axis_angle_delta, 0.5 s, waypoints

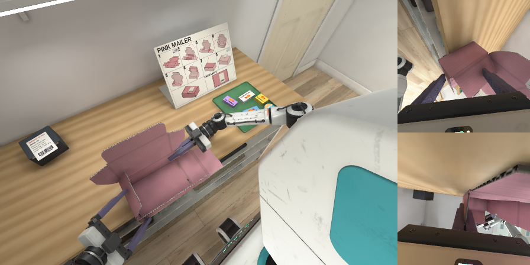R 502 -53 45, 10 97 -24, -99 11 0, 2. L 410 153 86, 40 -74 -54, 84 6 54, 115. Base. Camera 189 92 744, 40 -38 -84, -65 -76 3

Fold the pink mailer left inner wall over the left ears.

right position: -0.2 0.2 -0.2; rotation: -0.09 0.36 0.93 0.6; gripper: 0.0
left position: 0.8 -2.3 -1.1; rotation: 0.77 0.62 -0.18 20.2; gripper: 11.5
base: 0.0 0.0 0.0
